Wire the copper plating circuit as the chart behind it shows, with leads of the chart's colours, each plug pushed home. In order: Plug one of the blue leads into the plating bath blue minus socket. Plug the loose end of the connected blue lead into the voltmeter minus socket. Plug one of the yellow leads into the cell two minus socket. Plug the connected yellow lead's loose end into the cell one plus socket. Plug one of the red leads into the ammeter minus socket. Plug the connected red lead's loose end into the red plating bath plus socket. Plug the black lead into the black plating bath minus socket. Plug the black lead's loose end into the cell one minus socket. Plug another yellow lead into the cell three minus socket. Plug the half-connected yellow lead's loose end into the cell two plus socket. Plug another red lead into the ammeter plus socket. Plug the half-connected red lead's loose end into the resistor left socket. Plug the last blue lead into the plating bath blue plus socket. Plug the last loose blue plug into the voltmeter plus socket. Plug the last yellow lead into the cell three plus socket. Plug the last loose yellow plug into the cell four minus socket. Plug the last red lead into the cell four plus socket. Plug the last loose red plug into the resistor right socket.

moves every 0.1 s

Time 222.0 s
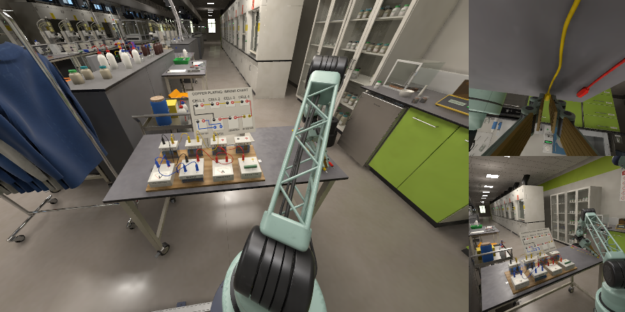C539 R629651420510551414599500511012e584532411

R490474497502498501500
R479469494506497501500
R470469492509496501500
R463472490511494502500
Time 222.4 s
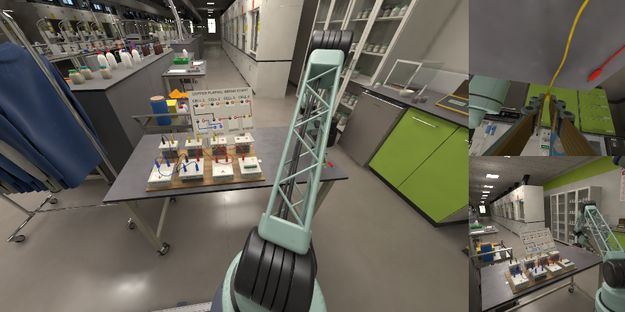C539 R620639417515559420598499518012e575515404

R460477490512494503500
R458478490512494504500
R458479490513494504500
R457479489513494505500
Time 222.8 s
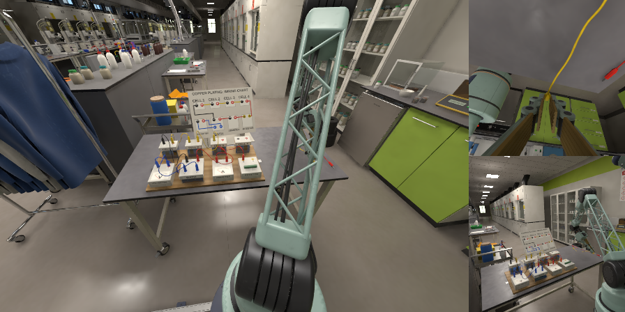C539 R602630412521572434596499529012e560490390

R456478488513494505500
R455477488513494506500
R454477489513494507500
R453478489513494508500
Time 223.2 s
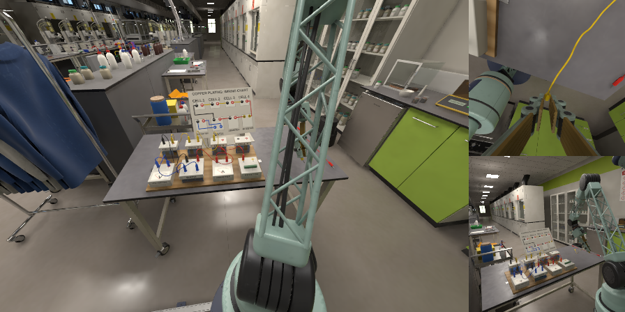C539 R583621407522585451592498539012e545469369

R451478490513493508500
R448480495513492509500
R444483502514492509500
R442489511514492511500
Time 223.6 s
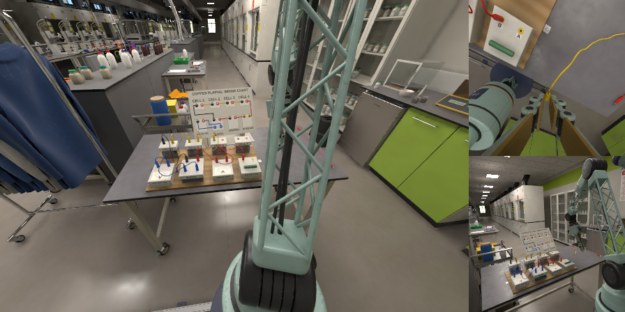C539 R560613406519594472586498551012e533455346

R441493519514491512500
R441497526514491512500
R440499528514491513500
R441499529514491514500
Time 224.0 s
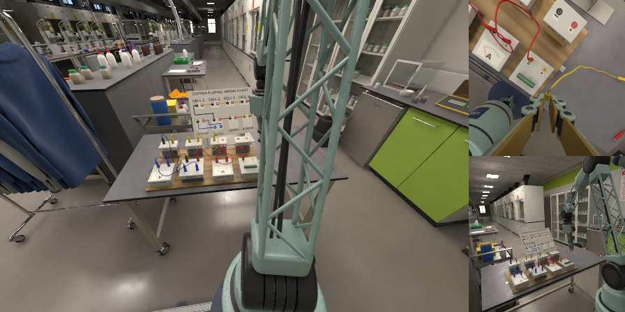C539 R535612416508599492578499562012e525450335

R441499529515490514500
R440499529514490515500
R440499529514490515500
R441499530513490516500
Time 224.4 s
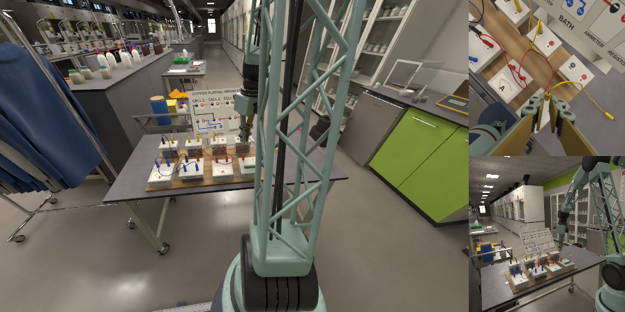C539 R510612427491599510568499573012e521449331

R441498529513490516500
R448497534512490517500
R456497538512490517500
R470500540510492515500
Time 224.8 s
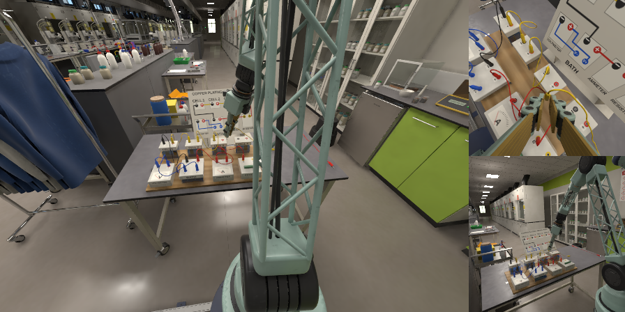C539 R489611441470593521558500582012e519451336

R481504538509493513500
R491510529506495510500
R497514519504497507500
R499513510
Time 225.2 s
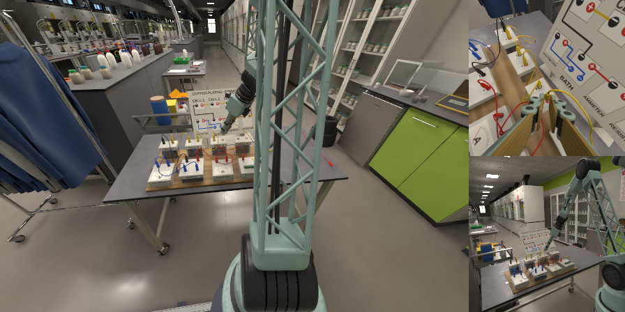C539 R485615451458587524552501586012e521456348

R500511504
R501506501
hold
R500501500
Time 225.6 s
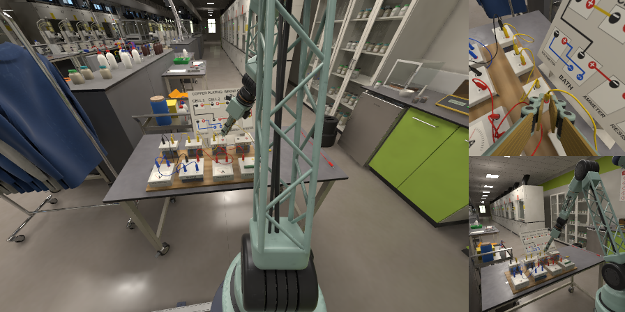C539 R485617452458587525552501585012e522457350

hold
hold
hold
R500502500501500500500
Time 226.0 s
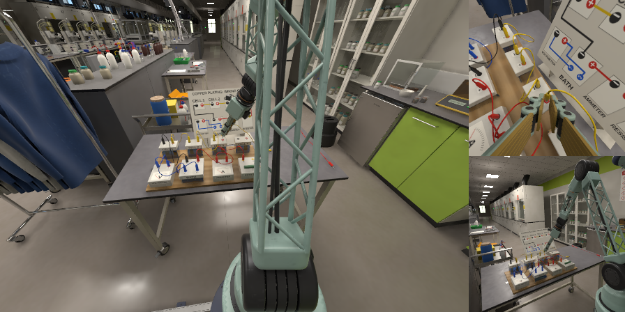C539 R485617452458587525552500585012e522457351

R500505501501500501500
R500507501501500501500
R500508501501500501500
R500508500
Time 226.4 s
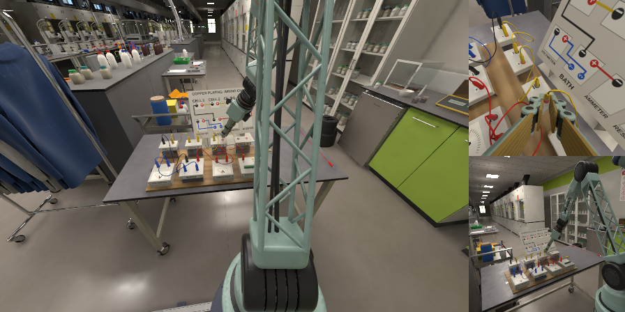C539 R485620452456586527552500585012e522458353

R500509500
R500509500
R500509500
R500510500
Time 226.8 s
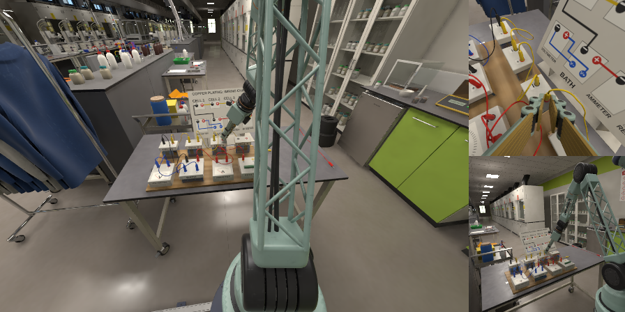C539 R485624452456586527552500585012e522459355

R500510500
R500510500
R500511500
hold
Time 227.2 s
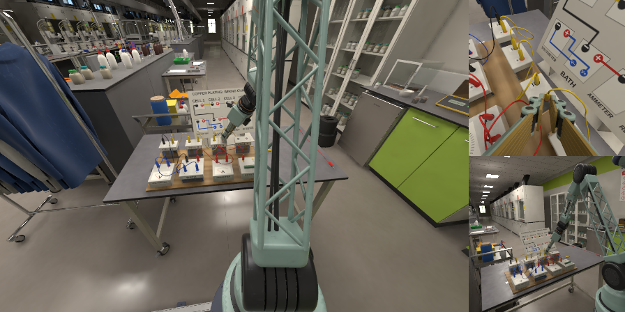C539 R485625452455585528552500585012e523460357

hold
R499505500
R499503500499500498513
R499502500
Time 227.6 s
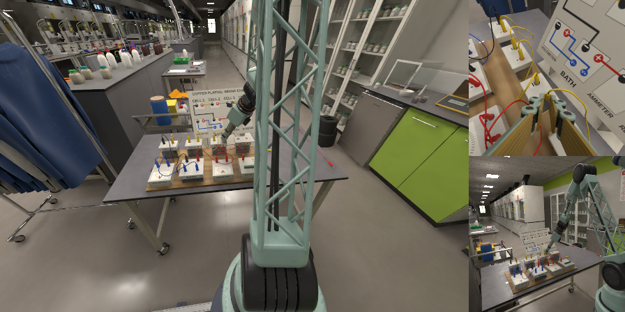C539 R485625452456586527552500585012e522460357

hold
hold
hold
hold
hold
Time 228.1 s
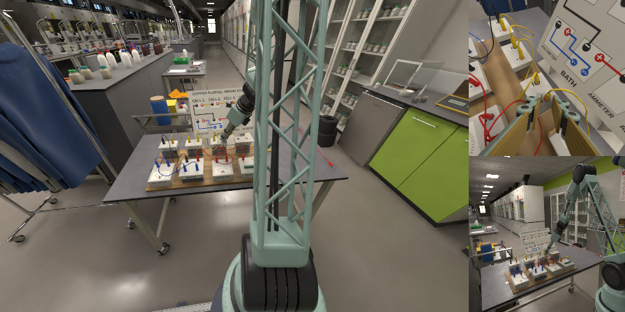C539 R485626452457586527552500585026e522460357

R501499499
R502497499
R504492498
R505488497499500499500
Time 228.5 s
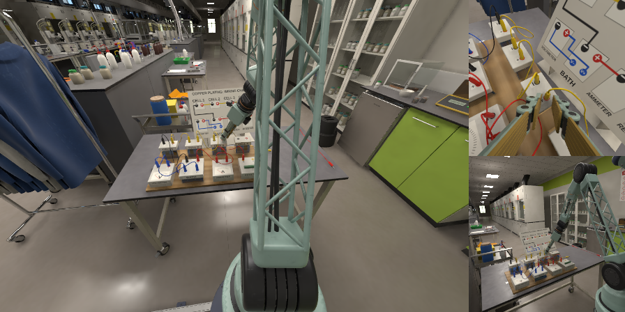C539 R486623451457586527552500585026e522459355

R507481495498498497500
R509476495497497496500
R512470496496495493500
R513469497495493491500
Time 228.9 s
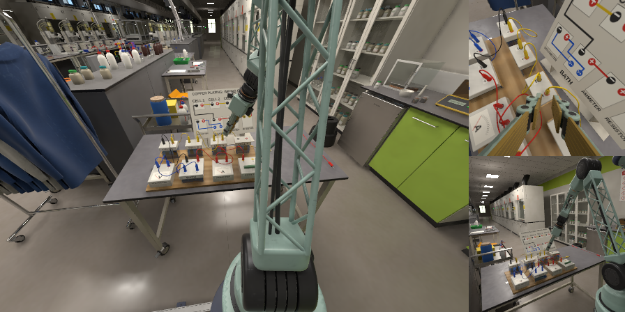C539 R490614450461589522549499587026e522455347

R519470499493491487500
R527474501492490484500
R537481505492490482500
R545487507493489481500
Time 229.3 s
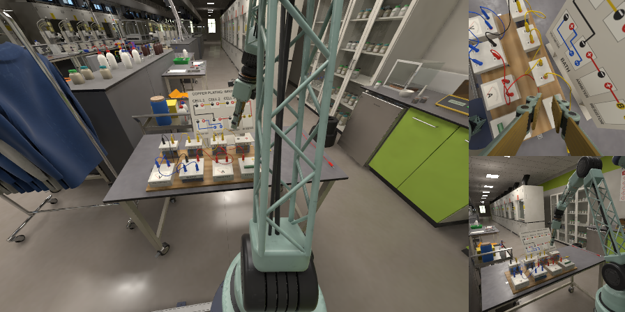C539 R503602450481598508534499594026e521454345

R550494510493489481500
R552498510494489480500
R545499509496491482500
R533499506497493486500
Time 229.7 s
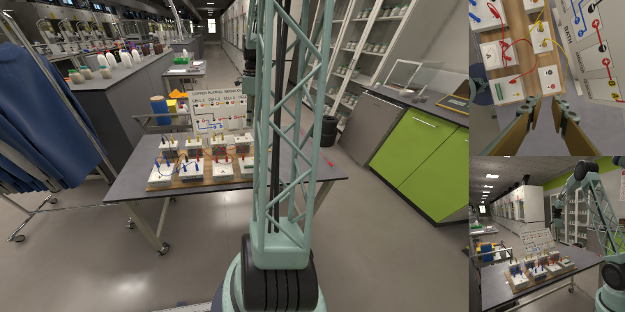C539 R521601454502600500521500598026e521457351

R520500504498496491500
R507501502499498495500
R501500500
hold
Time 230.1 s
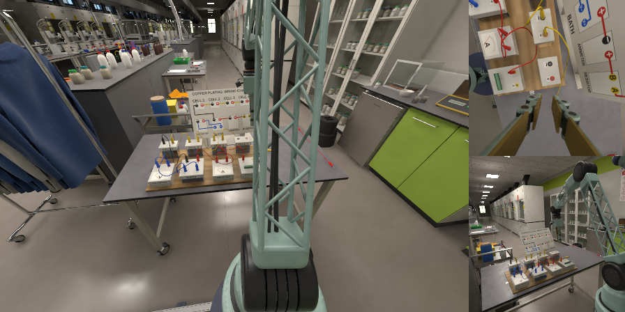C539 R527600455510600498517500599026e521458353

R500501500
hold
R499501500
R499501500
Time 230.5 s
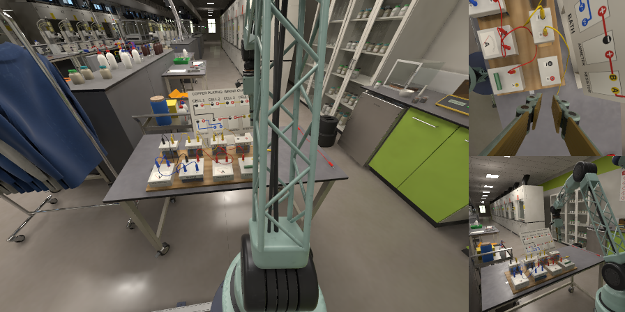C539 R526601455510599499517500599026e520458353

hold
hold
R507499502500500498500
R515500504500500496500
